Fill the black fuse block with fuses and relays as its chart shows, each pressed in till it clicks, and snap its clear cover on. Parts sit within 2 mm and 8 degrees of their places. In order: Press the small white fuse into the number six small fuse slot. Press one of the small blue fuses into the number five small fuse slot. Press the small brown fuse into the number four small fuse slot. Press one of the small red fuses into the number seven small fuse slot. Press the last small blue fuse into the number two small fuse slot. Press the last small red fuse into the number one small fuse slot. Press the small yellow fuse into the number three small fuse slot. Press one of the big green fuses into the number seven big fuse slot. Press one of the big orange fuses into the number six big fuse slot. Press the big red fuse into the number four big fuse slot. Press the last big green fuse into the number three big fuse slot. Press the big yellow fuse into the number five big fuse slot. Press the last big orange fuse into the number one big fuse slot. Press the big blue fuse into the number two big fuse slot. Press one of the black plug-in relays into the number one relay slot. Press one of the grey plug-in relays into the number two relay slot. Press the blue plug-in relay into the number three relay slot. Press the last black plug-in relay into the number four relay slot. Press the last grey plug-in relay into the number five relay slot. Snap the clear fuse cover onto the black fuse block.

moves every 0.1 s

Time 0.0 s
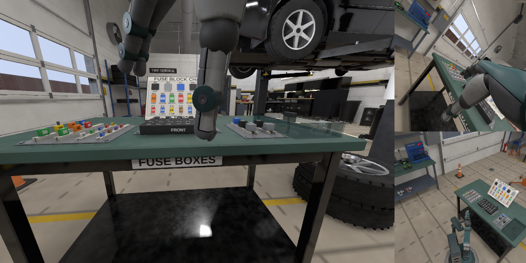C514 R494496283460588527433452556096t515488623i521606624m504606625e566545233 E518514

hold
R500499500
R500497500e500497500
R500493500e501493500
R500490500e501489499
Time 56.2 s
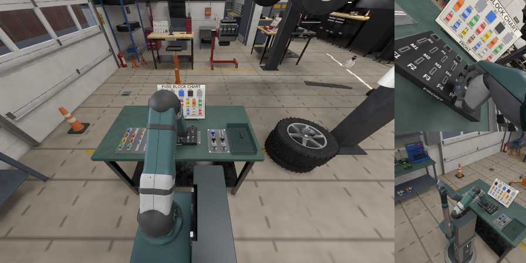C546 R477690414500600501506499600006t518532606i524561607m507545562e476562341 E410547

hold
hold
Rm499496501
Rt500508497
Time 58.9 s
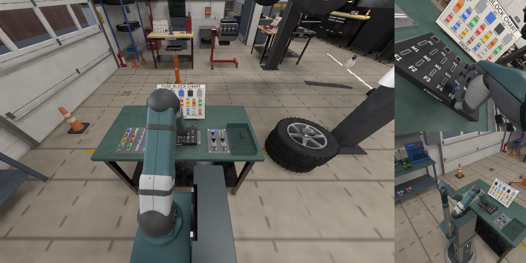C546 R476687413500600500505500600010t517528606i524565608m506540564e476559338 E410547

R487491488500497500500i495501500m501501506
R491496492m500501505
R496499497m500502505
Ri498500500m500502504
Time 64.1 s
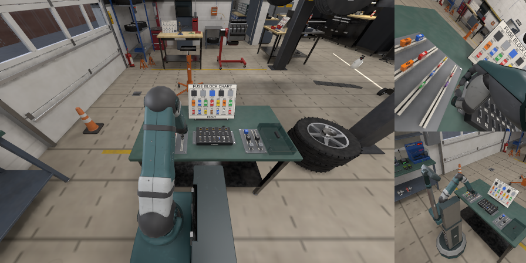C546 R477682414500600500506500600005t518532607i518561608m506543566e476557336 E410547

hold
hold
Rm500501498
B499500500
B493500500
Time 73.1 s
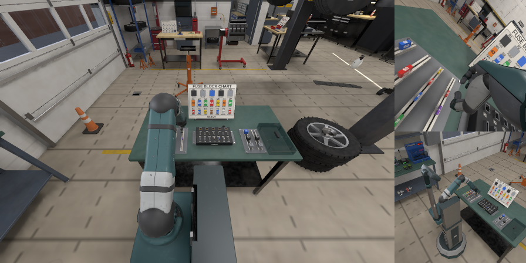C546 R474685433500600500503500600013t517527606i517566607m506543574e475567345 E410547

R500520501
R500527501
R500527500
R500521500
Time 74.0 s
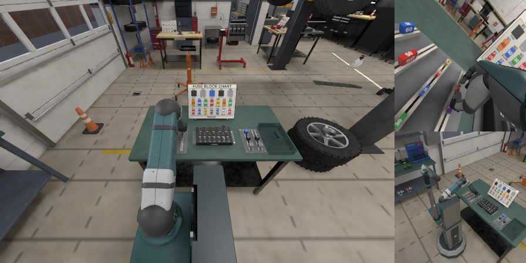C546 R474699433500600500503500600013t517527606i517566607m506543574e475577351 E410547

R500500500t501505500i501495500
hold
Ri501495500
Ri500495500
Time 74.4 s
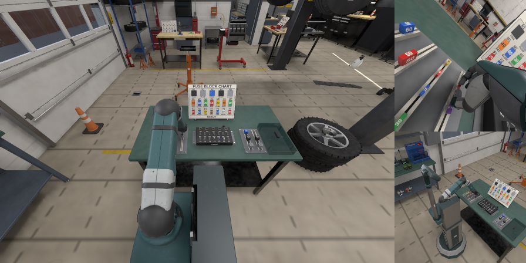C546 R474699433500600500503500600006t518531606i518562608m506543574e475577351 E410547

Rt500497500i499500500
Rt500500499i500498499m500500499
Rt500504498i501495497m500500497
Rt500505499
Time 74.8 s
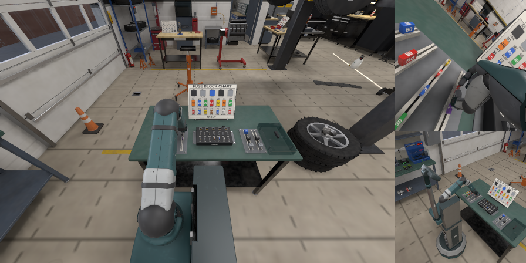C546 R474699433500600500503500600006t518531606i518561608m507544572e475577350 E410547

Ri501495498m500500497
Rm500500497
R500495500t501504498m500500497
R500486500m500500497
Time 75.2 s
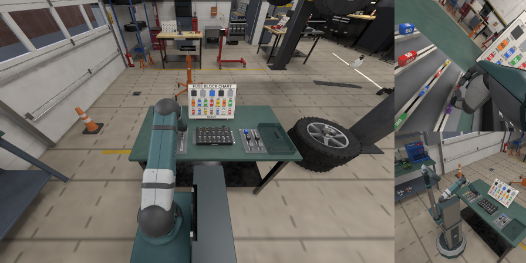C546 R474697433500600500503500600006t518531607i518561608m507544569e475576350 E410547

R501477494
R503472483m500500497
R506472472500501500500
R507477465500502500500m500500497
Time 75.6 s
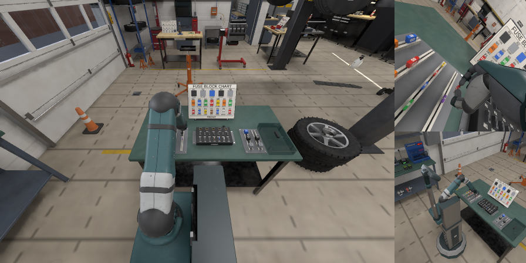C546 R475686425500600501504499600006t518531607i518561608m507544565e475565343 E410547

R507483465
R506487472499501500500
R504492482499501500500m500501499
R502497492
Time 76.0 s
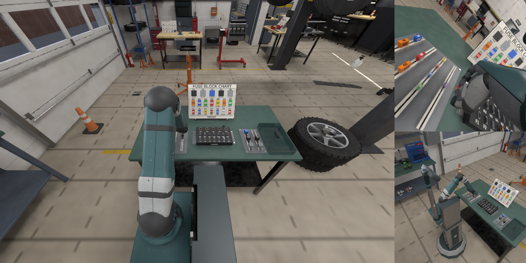C546 R477681414500600500506500600006t518531607i518561608m507544563e476557336 E410547

hold
hold
hold
B497500500
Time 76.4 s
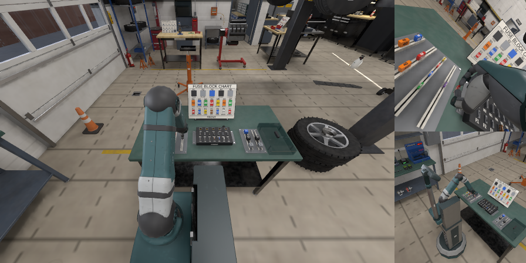C546 R477682414500600500506500600007t518531607i518561608m507545563e476556335 E410547

B490500500
B480500500
B468500501
B458500501
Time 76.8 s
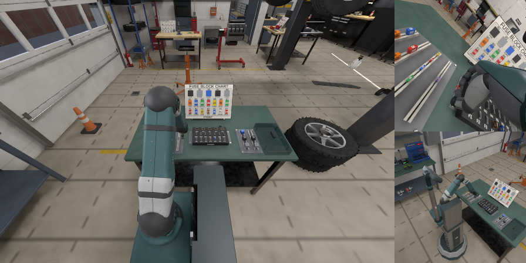C546 R478682414500600500506500600007t518531607i518561608m507545563e475556335 E410547

B450500501
B443500501
B437500501
Rt499504497 B434500501
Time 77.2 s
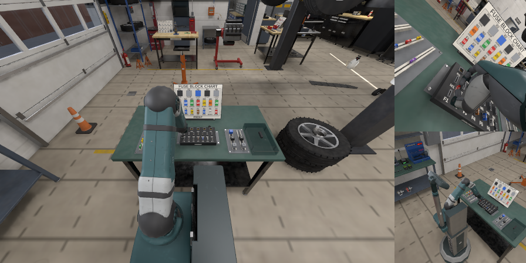C546 R477682414500600500506500600007t518531607i518561608m507545563e473556335 E410547

B432500501
B432500502
B435500502
B439500501
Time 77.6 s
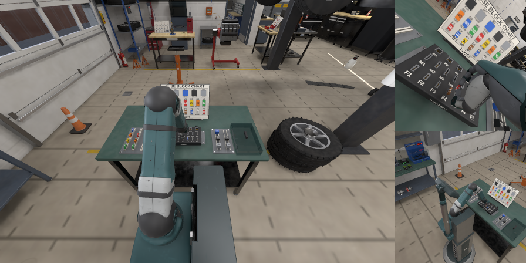C546 R477682414500600500506500600006t518531607i518561608m507545563e473556335 E410547

B444500501
B451500501
B460500501
B470500500
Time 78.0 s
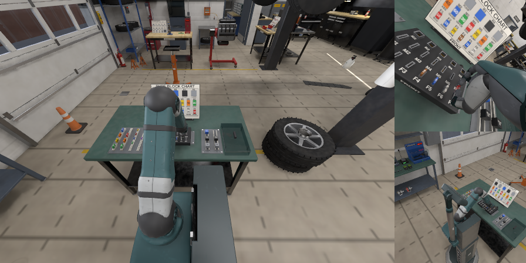C546 R477682414500600500506500600006t518531607i518561608m507545563e474556335 E410547

B480500500
hold
hold
hold
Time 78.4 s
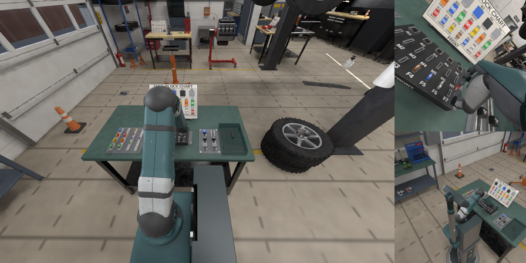C546 R477682414500600500506500600006t518531607i518561608m507545563e477556335 E410547

hold
hold
hold
hold
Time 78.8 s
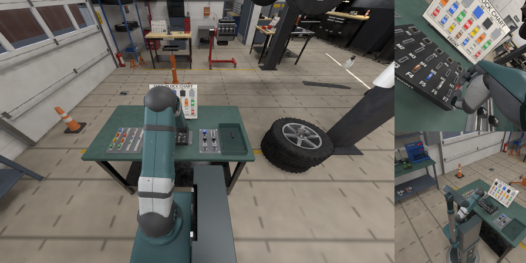C546 R477682414500600500506500600006t518531607i518561608m507545563e476556335 E410547

hold
hold
R501507501
R501514501
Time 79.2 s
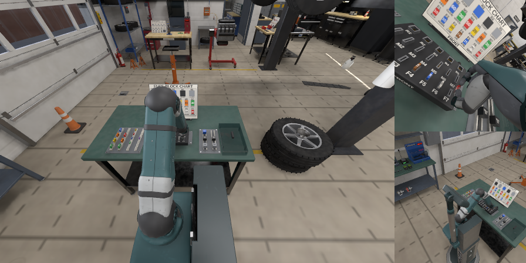C546 R478684414500600500506500600006t518531607i518561608m507545563e476557336 E410547

R501516501
R501513500
R500508500
R500505500
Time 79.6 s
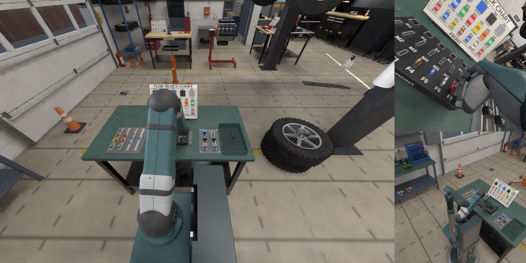C546 R478688414500600500506500600003t517533605i519558607m507545563e477561339 E410547

R500503500t501504498i501494498
Rt500503500m500501499
Rt500502502i500498502m500499511
Rt500502502i500498502
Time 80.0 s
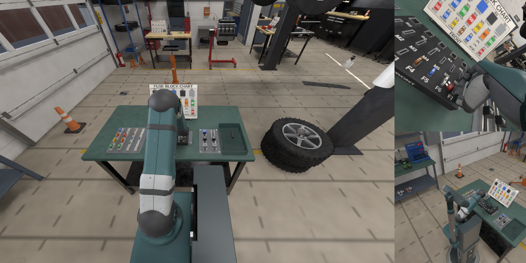C546 R478689414500600500506500600000t518537606i519554607m507543569e477561340 E410547

Rt500503501i500497501
Rt500498500i500502500
Rt499486501i498517500
hold
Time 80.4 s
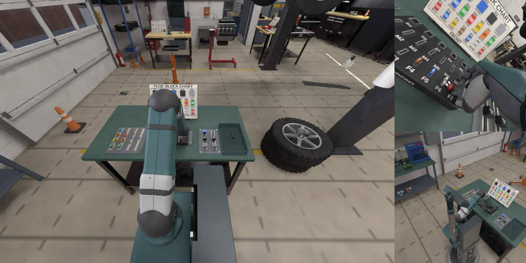C546 R478689414500600500506500600002t518534606i519558608m507544574e477561340 E410547

hold
Rt500497499
hold
hold
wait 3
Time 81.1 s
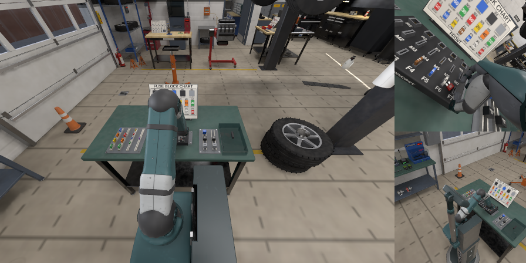C546 R478689414500600500506500600017t517524606i517570608m507544574e477561340 E410547

R500490500500498498500i500499500
R500478500500495496500t500503500i500497499m500500499
R502466499500494495500i500497500m499500500
R508460500501495495500t500502500i500498500
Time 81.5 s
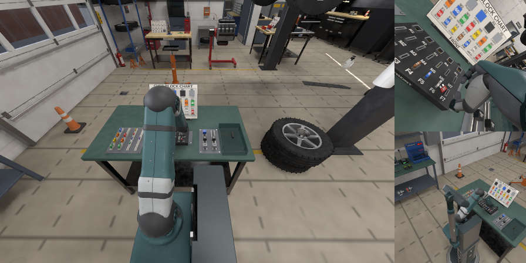C546 R479678414505600501499499600014t517527606i517567607m506543574e476556335 E410547

R523467502501499496500t500501500m500500501
R538479503500502496500i500498500m501500500
R545486503499502495500t500499500i500500501
R544488502499502495500t500500501i500500501
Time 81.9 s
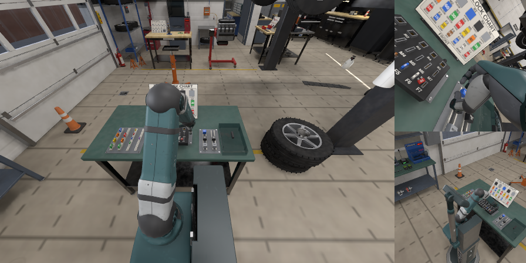C546 R494669415512599500501500600013t517527606i517566608m507543574e481551329 E410547

R537490499500501495500t500500501i500501500m499500500
R530492499500499495500t500501500i500500499
R523494499500498495500
R516496499500497495500
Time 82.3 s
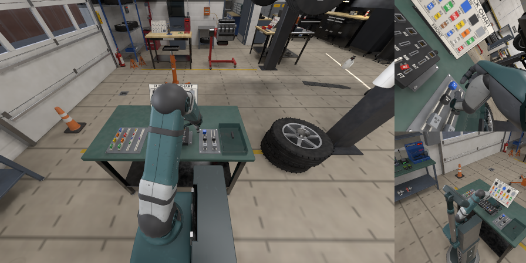C546 R506666415519598501499500600013t517527607i517567607m506543574e485550327 E410547

R508498499
hold
hold
hold
B504500499
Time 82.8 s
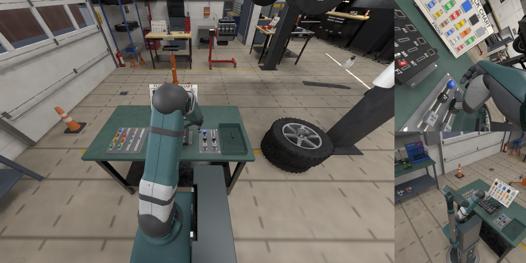C546 R507666415521598501498500600013t517528606i517567607m506543574e486550327 E410547

B515500497
B530500494
B543500491
B553499489
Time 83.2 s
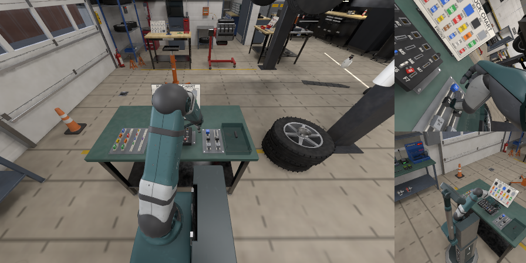C546 R507666415521598501498500600013t517528606i517567607m506543574e485550327 E410547

B558499488
B558499490
B551500492
B541500493
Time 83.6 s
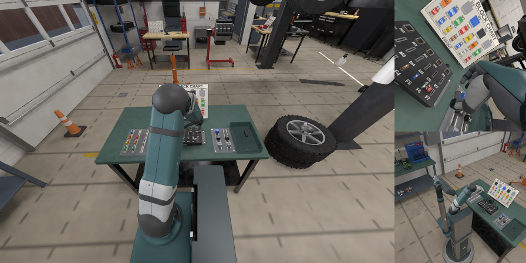C546 R508666415521598501498500600013t517528606i517567607m506543574e487550327 E410547

B527500494
B512500497
hold
hold
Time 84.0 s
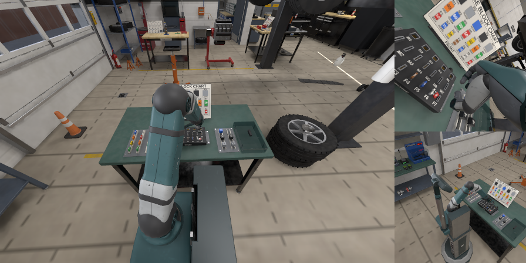C546 R507666415521598501498500600013t517528606i517567607m506543574e486550327 E410547

hold
hold
hold
hold
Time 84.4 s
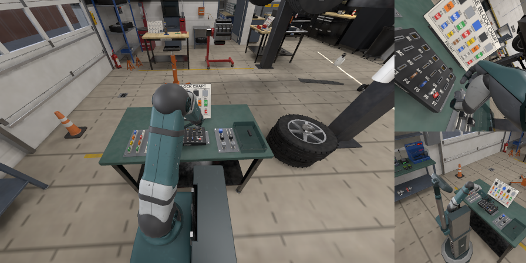C546 R507666415521598501498500600013t517528606i517567607m506543574e486550327 E410547

R500513500
R498526500500499500500
R498534500
R499534500500499500500
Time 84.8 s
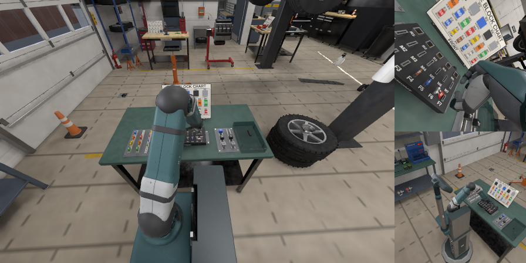C546 R507675415521598501497500600013t517528606i517567607m506543574e487554332 E410547

R499527500
R499518500
R500509500
hold
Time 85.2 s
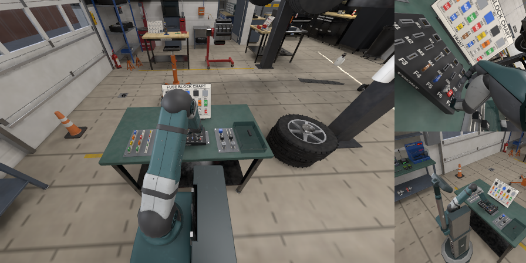C546 R506683415521598501497500600013t517528606i517567607m506543574e488559336 E410547

hold
hold
R501508500
R503516500500500499500
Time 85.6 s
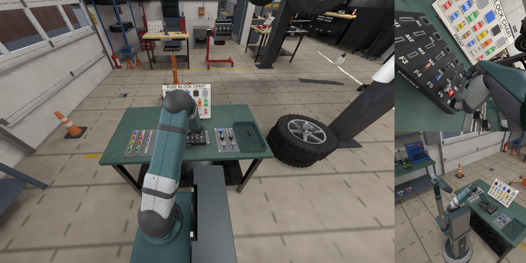C546 R507686415521598501497500600013t517528606i517567607m506543574e488560337 E410547

R505521500
R505521500
R504518500
R502512500
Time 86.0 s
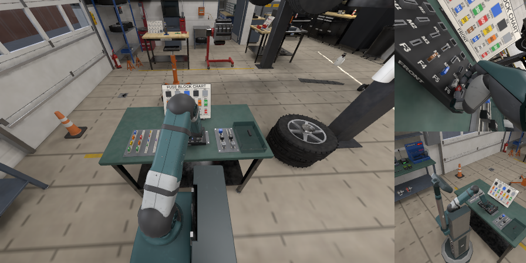C546 R509694415522598501497500600013t517528606i517567607m506543574e490566342 E410547

R501505500
hold
R500501499i500500501
hold
hold
R500502499
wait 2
Rt500505500i500496501
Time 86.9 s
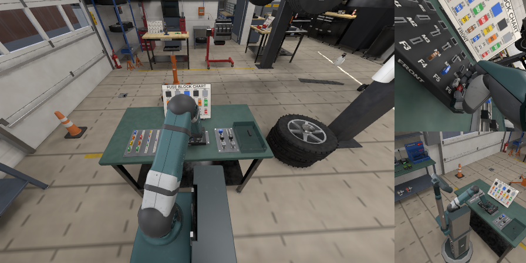C546 R509694415522598501497499600012t517528606i517566607m506543574e490567342 E410547

hold
R500503499i500496501
Ri500495501
R500503499t500498499i500499500
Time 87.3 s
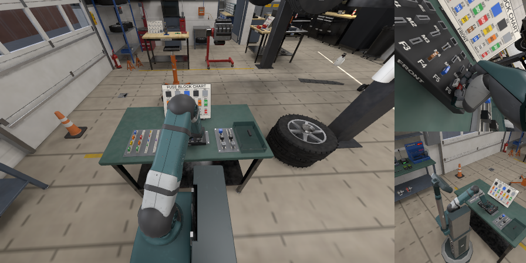C546 R509694416522598501497499600007t517532607i518563608m506543574e490567342 E410547

Rt501501498i501497499m500500498
Rt501504498i501496498m501500497
Rm501500497
Rt501505498i501495499m500500497
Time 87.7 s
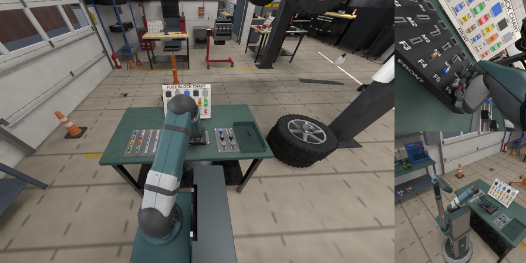C546 R509694416522598501497499600006t517531606i518562606m507543571e490567342 E410547

Rm500500497
Rm500500497
Ri500495499m500500497
hold
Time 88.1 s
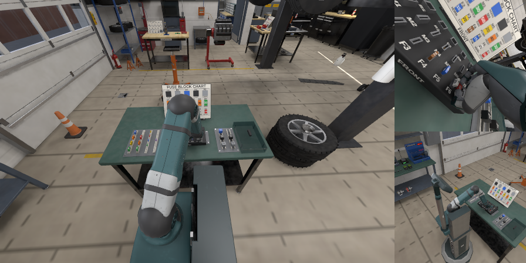C546 R509694416522598501497499600006t518532606i518562607m506543567e490567342 E410547

R500499499m500500497
R500494499
R501487500i501496499m500501498
R501479500t500502499i501498499
